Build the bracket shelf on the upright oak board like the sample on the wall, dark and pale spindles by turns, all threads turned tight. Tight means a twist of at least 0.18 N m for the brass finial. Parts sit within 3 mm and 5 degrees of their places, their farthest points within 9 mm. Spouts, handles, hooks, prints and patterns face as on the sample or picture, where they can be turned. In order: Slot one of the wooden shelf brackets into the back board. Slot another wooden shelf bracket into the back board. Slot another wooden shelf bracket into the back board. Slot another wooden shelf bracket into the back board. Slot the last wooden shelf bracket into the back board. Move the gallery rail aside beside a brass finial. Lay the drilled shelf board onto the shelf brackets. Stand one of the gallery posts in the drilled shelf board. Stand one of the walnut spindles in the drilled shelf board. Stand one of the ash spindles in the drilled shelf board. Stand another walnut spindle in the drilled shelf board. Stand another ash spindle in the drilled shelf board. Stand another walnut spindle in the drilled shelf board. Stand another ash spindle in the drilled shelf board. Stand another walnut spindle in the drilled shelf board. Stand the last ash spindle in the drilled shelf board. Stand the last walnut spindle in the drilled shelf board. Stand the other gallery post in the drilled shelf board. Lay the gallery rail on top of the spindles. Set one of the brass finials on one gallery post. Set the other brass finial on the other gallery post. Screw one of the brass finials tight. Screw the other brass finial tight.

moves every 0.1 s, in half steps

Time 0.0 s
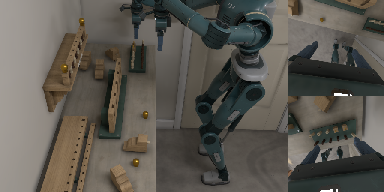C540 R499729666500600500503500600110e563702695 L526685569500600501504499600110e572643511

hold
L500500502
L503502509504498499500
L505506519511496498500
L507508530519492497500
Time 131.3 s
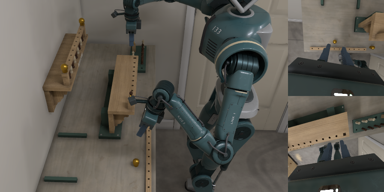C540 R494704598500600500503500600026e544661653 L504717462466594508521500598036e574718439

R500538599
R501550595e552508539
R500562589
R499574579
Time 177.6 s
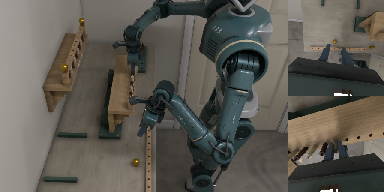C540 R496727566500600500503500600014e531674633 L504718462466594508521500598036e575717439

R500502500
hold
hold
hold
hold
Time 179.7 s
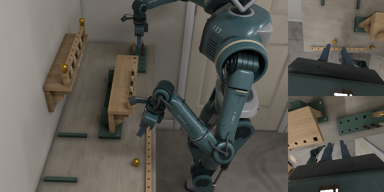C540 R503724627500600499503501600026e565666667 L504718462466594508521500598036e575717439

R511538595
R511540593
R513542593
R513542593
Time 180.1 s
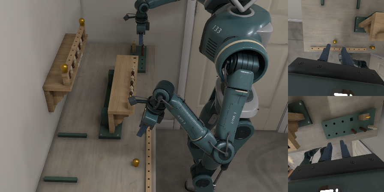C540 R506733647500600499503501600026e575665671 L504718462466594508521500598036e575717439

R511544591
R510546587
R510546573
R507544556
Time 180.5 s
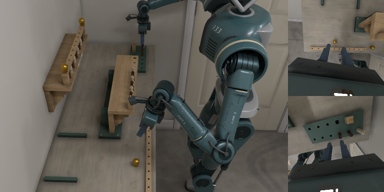C540 R508742663500600499503501600026e580666672 L504718462466594508521500598036e575717439

R503540531
R502536511
R500522502
hold
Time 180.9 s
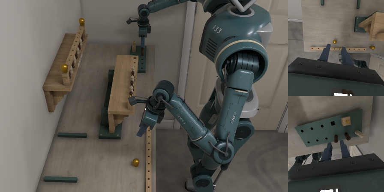C540 R508749667500600499503501600026e579667672 L504718462466594508521500598036e575717439

hold
hold
hold
R500518500500500498500
R500538500
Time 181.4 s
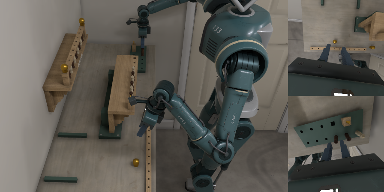C540 R508751667501600499503501600026e578668672 L504718462466594508521500598036e575717439

R500550500
R500550500
R502544500
R500536500e489508494
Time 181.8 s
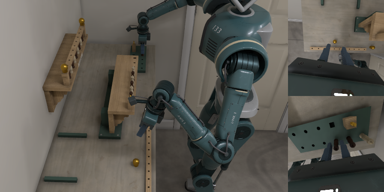C540 R508762667501600499503501600026e576672670 L504718462466594508521500598036e575717439

R500520500
R500506500
hold
R500500500500500500474
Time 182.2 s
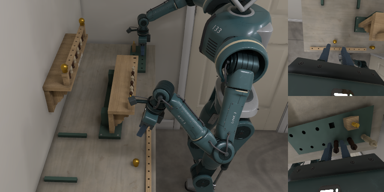C540 R508763667501600499503501600026e574672670 L504718462466594508521500598036e575717439

hold
hold
hold
hold
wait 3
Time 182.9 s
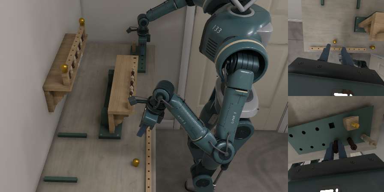C540 R508763667501600499503500600014e574672670 L504718462466594508521500598036e575717439

R500480498
R501460492
R503448472
R506446448
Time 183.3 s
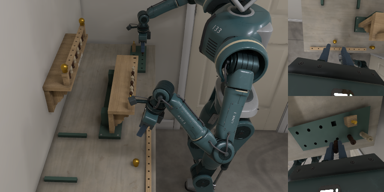C540 R509756664500600499503501600014e577670671 L504718462466594508521500598036e575717439

R508442428
R510442416
R508440412
R509442410
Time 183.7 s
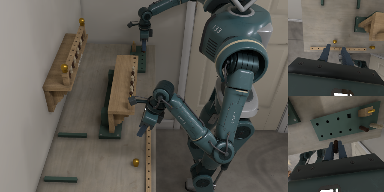C540 R511743647500600500503500600014e578667672 L504718462466594508521500598036e575717439

R507442410
R505444410
R503446407e463494490
R501448407
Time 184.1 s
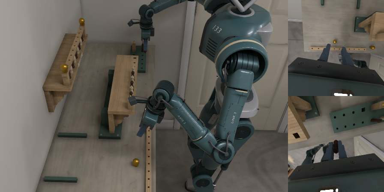C540 R512731628501600500503500600014e573666670 L504718462466594508521500598036e575717439

R499448407
R498450404
R494452404
R488456403
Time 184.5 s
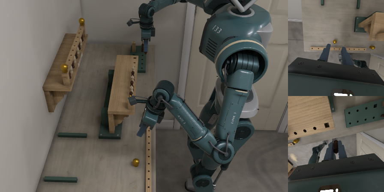C540 R511720607501600500503500600014e560666665 L504718462466594508521500598036e575717439

R482464402
R474472400
R461486404e421500428
R451500413e429496427
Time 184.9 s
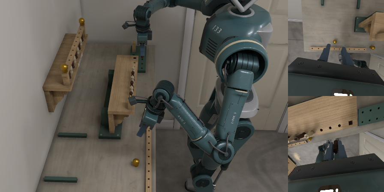C540 R506714586501600500503500600014e543667651 L504717462466594508521500598036e575717439

R450518435e449508439
R456528460e469514456
R472532483
R487530494
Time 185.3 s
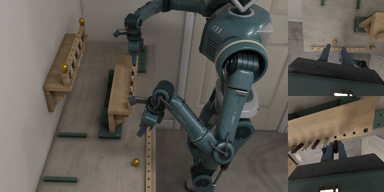C540 R497719576501600500503500600014e535669641 L504718462466594508521500598036e575717439

R496522497
R500514500
hold
hold
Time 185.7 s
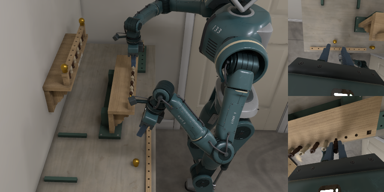C540 R497722576501600500503500600014e535671641 L504718462466594508521500598036e575717439

hold
R500508500
R500516500
R500520500
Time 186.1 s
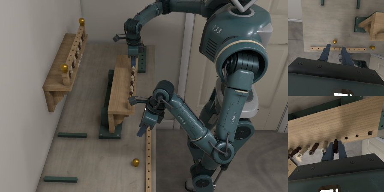C540 R497724576501600500503500600014e535671641 L504718462466594508521500598036e575717439

R500520500
R502522500
R502524500
R500520500
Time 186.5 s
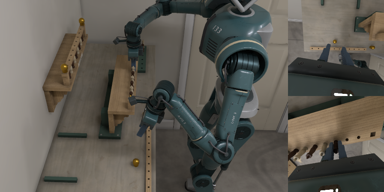C540 R497728576500600500503500600014e535673640 L504717462465594508521500598036e575717439

hold
hold
hold
R500508500
R500504500500500500512
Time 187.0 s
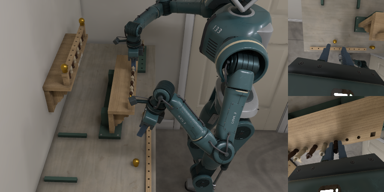C540 R497728576500600500503500600014e535673640 L504718462466594508521500598036e575717439

R500502500
hold
hold
hold
hold
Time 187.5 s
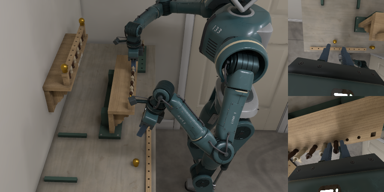C540 R497728576500600500503500600026e535673641 L504717462466594508521500598036e575717439

R500478500
R500456502
R493442507
R487440518
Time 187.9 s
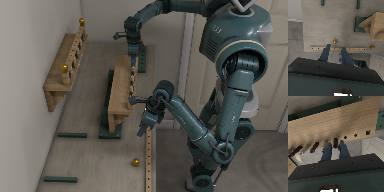C540 R496720576500600500503500600026e535670641 L504718462466594508521500598036e575717439

R476450549
R469470578e522472536
R476488597e535482546
R489500604e546494552
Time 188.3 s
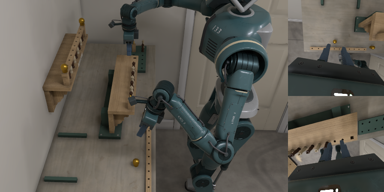C540 R491713591500600500503500600026e539665648 L504718462466594508521500598036e575717439

R499512605e550500551
R503518604e555500550
R510522601
R514524602
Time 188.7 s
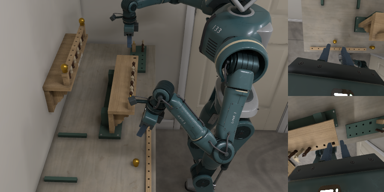C540 R491716613500600500503500600026e551665659 L504718462466594508521500598036e575717439

R516526600
R518528598
R518530598
R520532599
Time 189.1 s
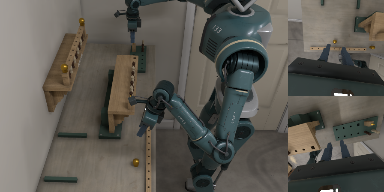C540 R494721632500600499503501600026e563666666 L504718462466594508521500598036e575717439

R523534597
R525534595
R525534595
R525534595
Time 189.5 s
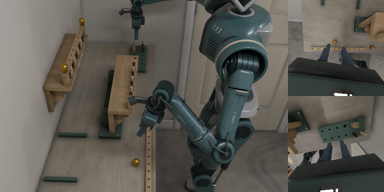C540 R500729656500600499503501600026e573665670 L504718462466594508521500598036e575717439

R525534595
R527536594
R527538592
R526538589e508498503
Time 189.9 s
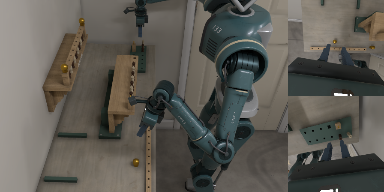C540 R505737676500600499503501600026e579666672 L504718462466594508521500598036e575717439

R522540575
R517540558
R511540532
R502536512
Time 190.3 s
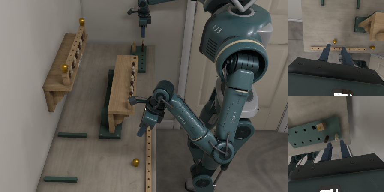C540 R509746689500600499503501600026e578667672 L504718462466594508521500598036e575717439

R500522502
R500508500
hold
hold
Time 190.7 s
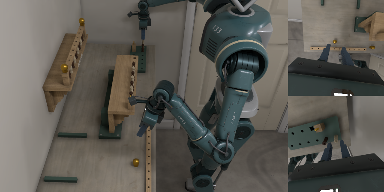C540 R509749689500600500503500600026e577668671 L504718462466594508521500598036e575717439

R500518500500500498500
R500536500
R500548500
R500550502
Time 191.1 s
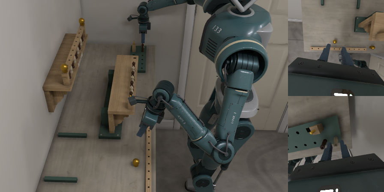C540 R509757689501600500503500600026e575671670 L504718462466594508521500598036e575717439

R500546500
R500536498
R500520498
R500506500
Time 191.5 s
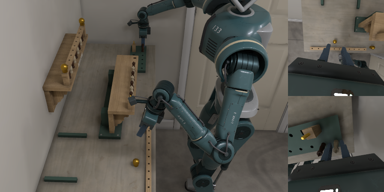C540 R509763689501600500503500600026e573674669 L504718462466594508521500598036e575717439

hold
R498500500500500500474
hold
R500500500
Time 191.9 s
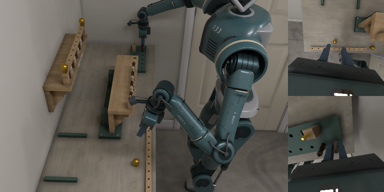C540 R509763689501600500503500600015e573674669 L504718462466594508521500598036e575717439

hold
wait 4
R500480500
R498458500
R489436494
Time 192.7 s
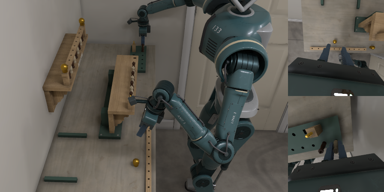C540 R509759689501600500503500600014e574672670 L504718462466594508521500598036e575717439

R480424489
R471414481
R466408474e489468502
R463406466e486472500
